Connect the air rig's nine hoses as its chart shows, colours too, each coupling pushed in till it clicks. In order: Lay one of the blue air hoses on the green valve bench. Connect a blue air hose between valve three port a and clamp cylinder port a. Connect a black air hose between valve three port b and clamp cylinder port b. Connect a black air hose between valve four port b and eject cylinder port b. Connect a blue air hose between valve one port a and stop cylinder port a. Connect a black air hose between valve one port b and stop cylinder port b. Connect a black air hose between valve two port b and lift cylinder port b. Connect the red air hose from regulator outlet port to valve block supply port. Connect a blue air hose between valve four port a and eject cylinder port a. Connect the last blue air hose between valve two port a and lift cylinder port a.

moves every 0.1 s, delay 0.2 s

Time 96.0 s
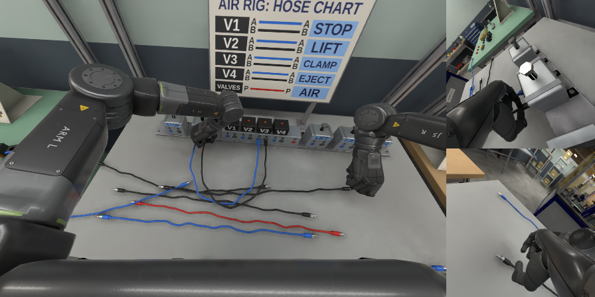C555 R603627305500600500504500400010t517530606i518565608m506544574r490540566l479539559e629550268 L481634353506600499600494495000t517462606i519446607m507455562r490458556l478459551e441553320 E500554

hold
hold
hold
L501499506
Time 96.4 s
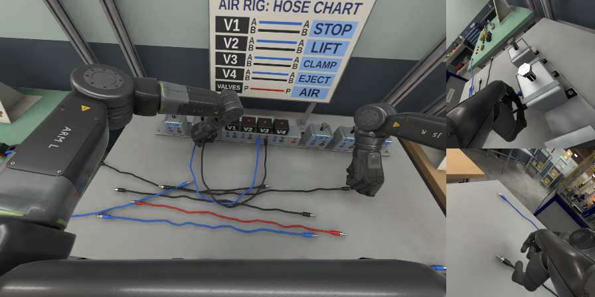C555 R603627305500600500504500400010t517530606i518565608m506544574r490540566l479539559e629550268 L481633354506600499600494495000t517462606i519446608m507455562r490458556l478459551e441553320 E500554

L501499506
R499499501
L500498507
L499498508
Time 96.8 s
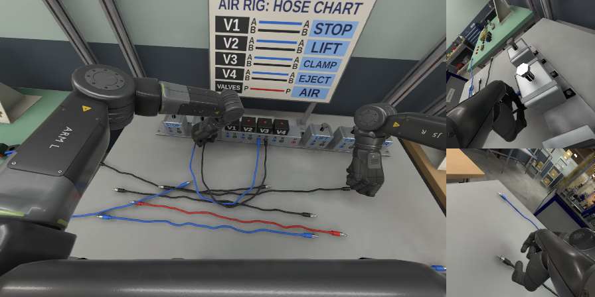C555 R603627305500600500504500400010t517530606i518565608m506544574r490540566l479539559e629550268 L481634354506600499600494495000t517462606i519446608m507455562r490458556l478459551e441553320 E500554

L498497508
hold
L499498508
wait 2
L499498504
L499498501
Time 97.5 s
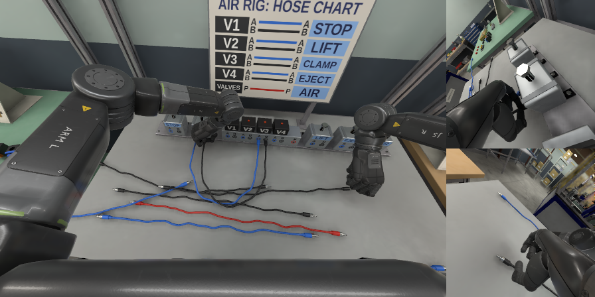C555 R603627305500600500504500400010t517530606i518565608m506544574r490540566l479539559e629550268 L481634354506600499600494495000t517462606i519446608m507455562r490458556l478459551e441553320 E500554

L498498498
L498499496
hold
hold
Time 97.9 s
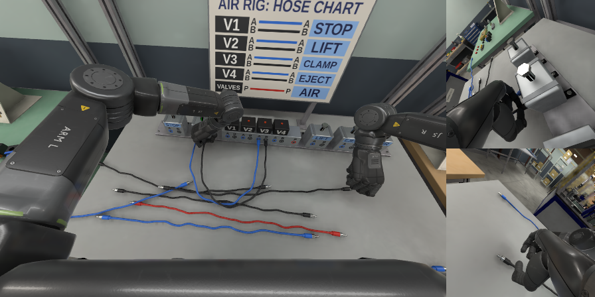C555 R603627305500600500504500400010t517530606i518565608m506544574r490540566l479539559e629550267 L481634353506600500600494495000t517462606i519446608m507455562r490458556l478459551e440553319 E500554

L499498497
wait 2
Lt504479485i505519485m500500501
Lt502489493i502508493m500501505r500502502l500500502
Lt501503499i500494499m499499508r500501505l500501503
Lt501508501i499489500m499501510r500502509l501502507
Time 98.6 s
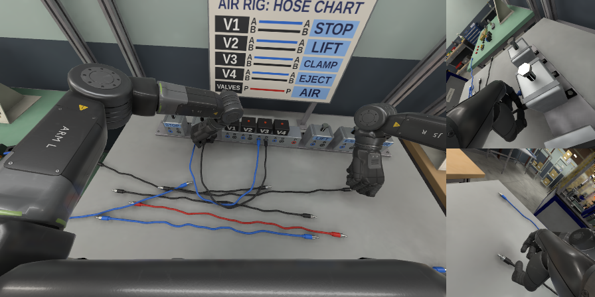C555 R603627305500600500504500400010t517530606i518565608m506544574r490540566l479539559e629550267 L481634352506600499600494495000t517462606i519447607m507455563r490458556l478459551e440552319 E500554

Lt500509502i498489501
Lt500507501i498490502m500501504
Lt499502500i498492502m500500502r500500502l500500502
Lt500500499
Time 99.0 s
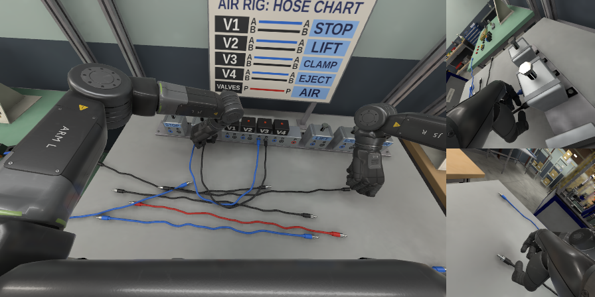C555 R603627305500600500504500400010t517530606i518565608m506544574r490540566l479539559e629550267 L481633352506600499600494495008t518470607i518438607m506456573r490460565l479461558e440552319 E500554

R494499500 L497495499i499494501
R486498501500499500500 L496487497500499500500
R478498503500498500500 L494476492500497499500
R474498503500497500500 L493469483500495496500i500501500
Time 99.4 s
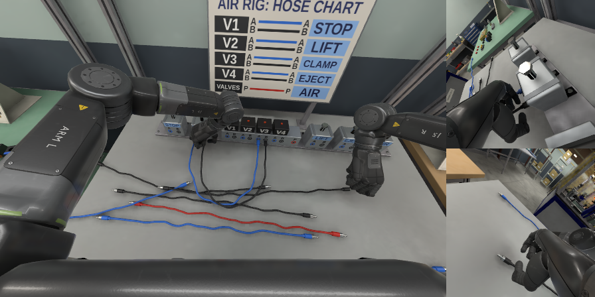C555 R602627305500600500504500400010t517530606i518565608m506544574r490540566l479539559e628550268 L481633352506600499600494495011t518471606i517434608m506456574r490460566l479461559e439551319 E500554

R473499504 L485471475500490495500i501504500
R471499504500498500500 L473480469500485496500
R468499505500497500500 L462490468500481498500i500503500
R466499505500497500500 L457496469500480500500
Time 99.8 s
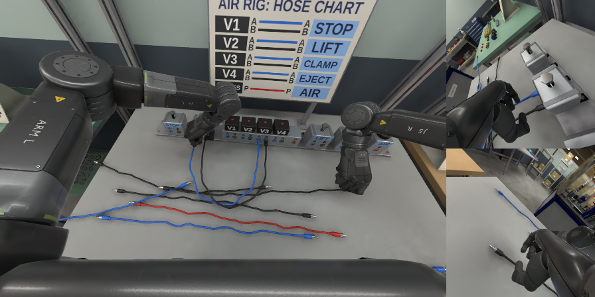C555 R593627307500600500507500400010t517530606i518565608m506544574r490540566l479539559e625550275 L477622345510600501599490504011t518471606i518433608m506456574r490460566l479461559e428545318 E500554

R467499505500497500500e486498522 L455499470499479501500
R467499505e484498523 L455500471499479501500
R467498505500497500500 L455500472499479501500
R466498505 L455500472499479501500
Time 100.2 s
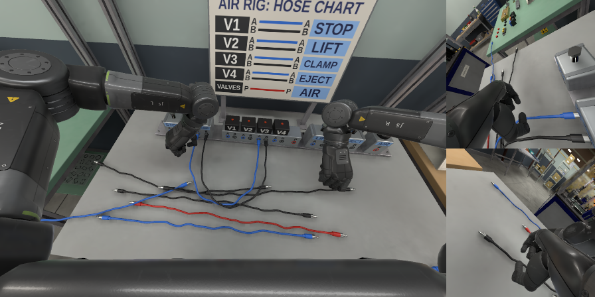C555 R580627309500600500511500401010t517530606i518565608m506544574r490540566l479539559e620550284 L461621334510599503595490530010t518471606i517435608m506456574r490460566l479461559e412544313 E500554

R467499505500497500500 L454501472499479501500
R467499505500497500500 L454501472499480501500e460498474
R467499505500497501500 L454501473498480501500
R467499505501497501500 L455500473498480501500
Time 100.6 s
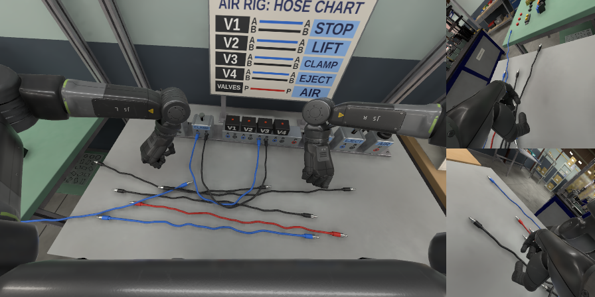C555 R567627312501600499515499401010t517530606i518565608m506544574r490540566l479539559e613550292 L442621322507600505581491558010t518471606i517435608m506456574r490460566l479461559e395545304 E500554

R467499505 L455501473498479502500
R467499505500497500500 L455501474499479502500
R468499505500497500500 L455502474499480502500
R468499505500497500500 L455502474498480501500
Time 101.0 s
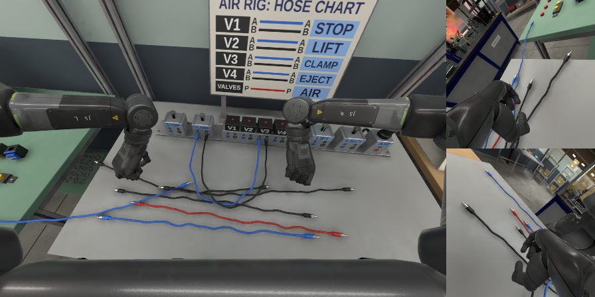C555 R555627314500600500518500402010t517530606i518565608m506544574r490540566l479539559e605551300 L426622314505600505565493576010t518471606i517435608m506456574r490460566l479461559e380545291 E500554

R468499505500497500500e474499517 L455502473498480501500
R468499505 L455501474498479501500
R468499505501498500500 L456501474499480501500
R468499505501497501500 L456501474499480501500
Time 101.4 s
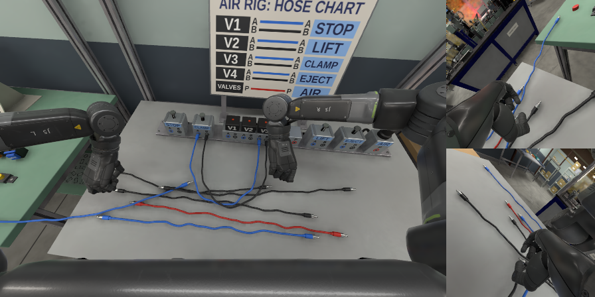C555 R543627317501600499522499402010t517530606i518565608m506544574r490540566l479539559e594552307 L409623304502600504542495591010t518471606i517435608m506456574r490460566l479461559e369547273 E500554

R470499505500497501500 L456501474498480501500
R473499504500497501500 L455501475498480501500
R475500504500498500500 L457501475498480501500
R475500504500498500500 L459502476498481501500
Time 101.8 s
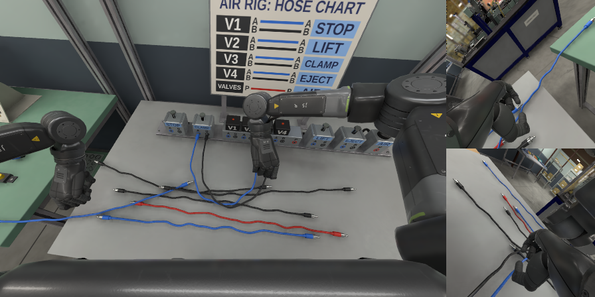C555 R531626319500600500525499403010t517530606i518565608m506544574r490540566l479539559e584553312 L391624295501600502516498599010t518471606i517435608m506456574r490460566l479461559e362550255 E500554

R480499503 L469501481498485501500
R490499501 L483500490
hold
hold
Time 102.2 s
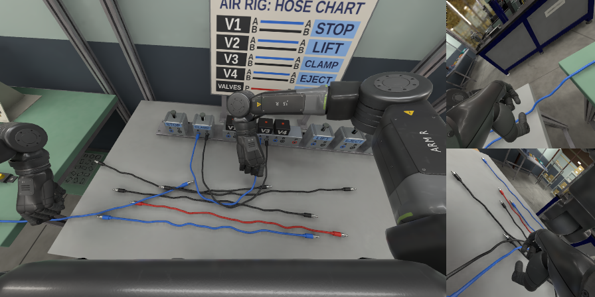C555 R522626321501600499527499404010t517530606i518565608m506544574r490540566l479539559e577554315 L377625287500600500493500600010t518471606i517435608m506456574r490460566l479461559e361551243 E500554

L502499500500500500500
hold
L501499499
hold
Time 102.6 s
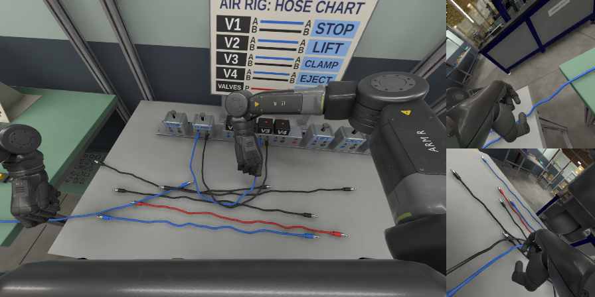C555 R522627321500600499527499404010t517530606i518565608m506544574r490540566l479539559e577554315 L376625287500600500493500600010t518471606i517435608m506456574r490460566l479461559e361551243 E500554

R502499500
hold
hold
hold
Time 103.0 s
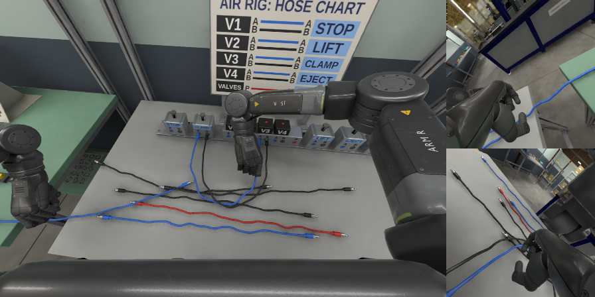C555 R522627321500600499527499404010t517530606i518565608m506544574r490540566l479539559e577554315 L376625287500600500493500600010t518471606i517435608m506456574r490460566l479461559e361551243 E500554

hold
B500497498
B500488494
B500475487
B500461479
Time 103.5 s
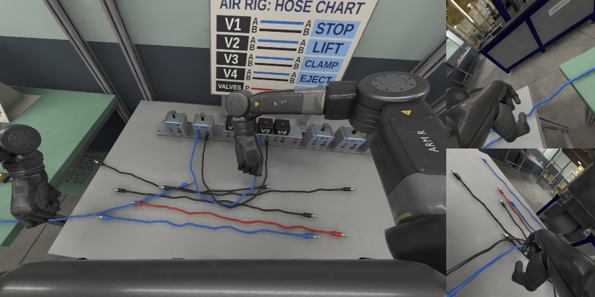C555 R523626321500600499527499404010t517530606i518565608m506544574r490540566l479539559e579554315 L377625287500600500493500600010t518471606i517435608m506456574r490460566l479461559e363551244 E500554

B499450473
B499442469
B499437467
B499435465
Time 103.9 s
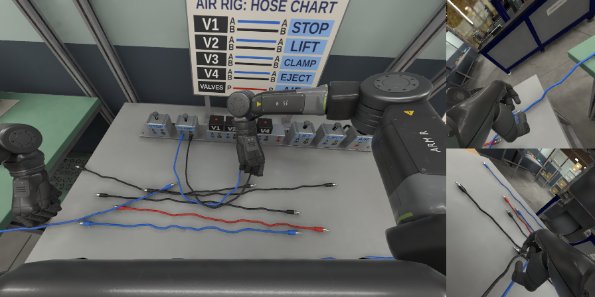C555 R524627321500600499527499404010t517530606i518565608m506544574r490540566l479539559e584554313 L378625287500600500493500600010t518471606i517435608m506456574r490460566l479461559e365551245 E500554

B498436465
B498440467
B499447472
B500456477
